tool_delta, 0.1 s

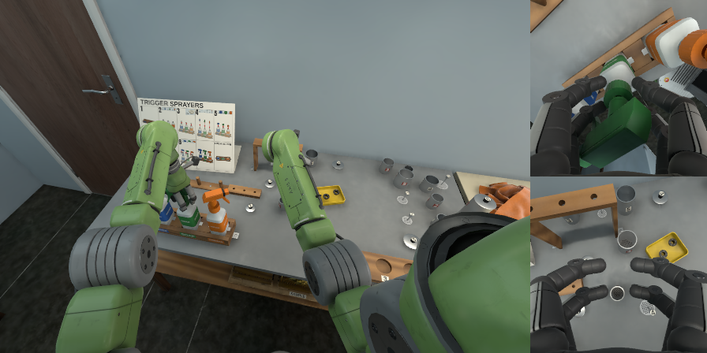R 95 604 591, 22 82 53, 92 0 -38, 25, tips 18 -21 131, 18 21 131, -18 21 131, -18 -21 131. L -264 630 465, 0 100 0, 69 0 -73, 30, tips 19 23 147, 18 -23 147, -18 -23 146, -18 23 147. Base. Head -22 48. Camera 804, 0 74 67, 100 0 0

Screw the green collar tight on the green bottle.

R500500500500500500501t500500500i500500500m500500500r500500500 L501500500501501503490t500495500i500505500m500505500r500495500 B500500500
